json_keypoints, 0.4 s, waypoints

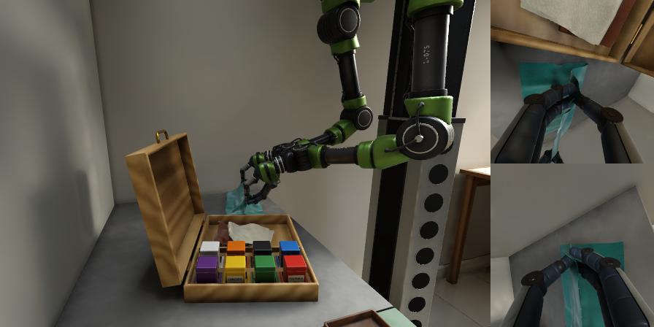R 440 -250 79, 53 -36 -76, -82 -3 -56, 0, tips 0 -5 146, 12 4 147, -12 3 147. L 443 -28 80, 53 -17 -83, 85 12 52, 0, tips 0 5 146, 12 -4 147, -12 -4 147. Base. Camera 530 827 399, -8 -97 -22, -100 9 0
{"right": {"points": [375.6, -207.0, 170.4, 448.0, -249.8, 84.3, 431.5, -250.3, 73.0], "thumb": [0.0, -5.0, 145.8], "index": [11.5, 4.3, 146.9], "middle": [-11.5, 2.9, 147.4]}, "left": {"points": [379.2, -7.9, 179.9, 451.3, -26.7, 85.3, 434.4, -29.2, 75.0], "thumb": [0.0, 4.6, 145.5], "index": [11.5, -3.8, 146.6], "middle": [-11.5, -4.1, 146.8]}, "base": [0.0, 0.0, 0.000]}

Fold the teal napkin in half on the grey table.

{"right": {"points": [341.8, -208.6, 133.1, 419.1, -250.7, 50.9, 403.2, -251.6, 38.8], "thumb": [0.0, 11.3, 136.9], "index": [11.5, -8.1, 141.0], "middle": [-11.5, -11.8, 140.3]}, "left": {"points": [348.4, -9.5, 142.3, 425.7, -27.1, 51.7, 409.3, -29.7, 40.4], "thumb": [0.0, -11.6, 136.4], "index": [11.5, 9.3, 140.4], "middle": [-11.5, 8.9, 140.7]}, "base": [0.1, 0.0, 0.000]}
